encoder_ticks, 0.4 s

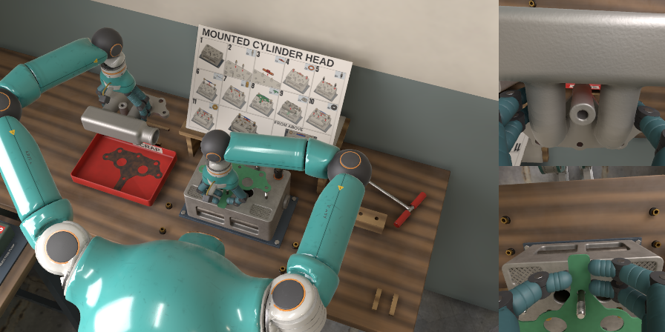R joints 101 34 -76 108 92 -87 10, 369 18 174, 1 -1 -100, 9 100 -1, 16, tips 0 -19 130, 12 14 130, -12 14 131. L joints 121 74 -108 86 -64 82 114, 516 326 274, 0 0 -100, 10 100 0, 101, tips 0 60 146, 12 -58 147, -12 -57 147. Torso joints 470. Base. Camera -427 -299 1531, 55 17 -82, 27 -96 -2
3198,2436,1182,3275,3099,1060,2159,16,0,-19,130,12,14,130,-12,14,131,3428,2891,819,3026,1314,2976,3347,101,0,60,146,12,-58,147,-12,-57,147,470,0,0,2048

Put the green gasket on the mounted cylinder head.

3175,2426,1162,3279,3063,1078,2167,1,0,-12,127,12,9,128,-12,7,127,3430,2891,820,3025,1315,2978,3347,86,0,25,144,12,-26,147,-12,-29,147,471,0,0,2048
